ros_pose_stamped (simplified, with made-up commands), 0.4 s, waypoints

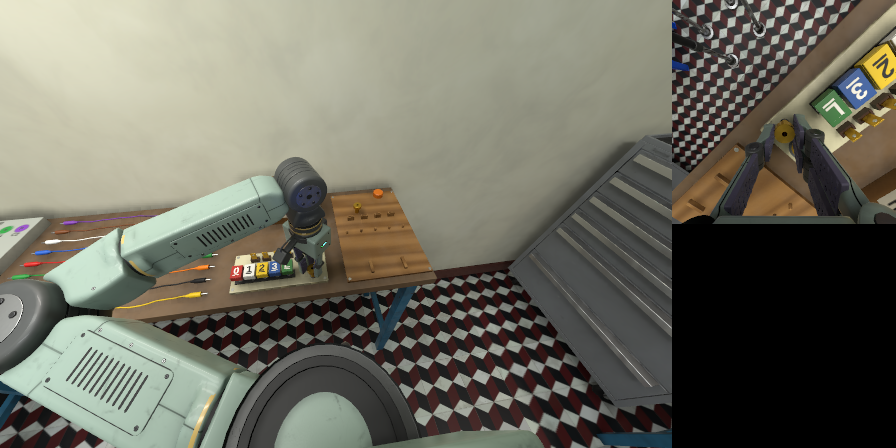R 535 13 48, 0 0 -100, 68 73 0, 23. Base. Head -7 47. Camera 235 -10 516, 68 -8 -73, -12 -99 0
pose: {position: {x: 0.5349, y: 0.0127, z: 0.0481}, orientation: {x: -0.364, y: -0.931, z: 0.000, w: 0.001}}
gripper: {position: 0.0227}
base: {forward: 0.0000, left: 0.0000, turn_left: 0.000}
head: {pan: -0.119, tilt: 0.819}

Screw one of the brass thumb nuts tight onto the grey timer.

pose: {position: {x: 0.5360, y: 0.0135, z: 0.0481}, orientation: {x: -0.435, y: -0.901, z: -0.002, w: 0.002}}
gripper: {position: 0.0133}
base: {forward: 0.0000, left: -0.0001, turn_left: 0.000}
head: {pan: -0.119, tilt: 0.817}
